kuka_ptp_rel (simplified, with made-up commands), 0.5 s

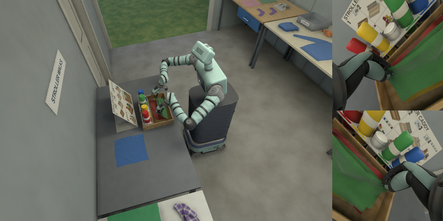R joints 70 48 -58 117 76 -108 111, 512 -95 93, -1 0 -100, 100 2 -1, 0, tips 13 35 104, 19 46 105, 4 45 104. L joints 71 48 -60 118 76 -111 115, 508 102 86, -1 0 -100, -100 -2 1, 0, tips 13 -36 103, 18 -46 105, 4 -46 104. Torso joints 198. Base. Camera 610 1137 1356, -9 -63 -77, -97 22 -7

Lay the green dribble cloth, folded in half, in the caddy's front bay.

R: PTP_REL {A1 -1.69, A2 -2.61, A3 -0.45, A4 -7.17, A5 -5.70, A6 6.26, A7 -6.50}
L: PTP_REL {A1 -1.74, A2 -2.14, A3 -0.12, A4 -6.78, A5 -5.51, A6 6.18, A7 -6.62}
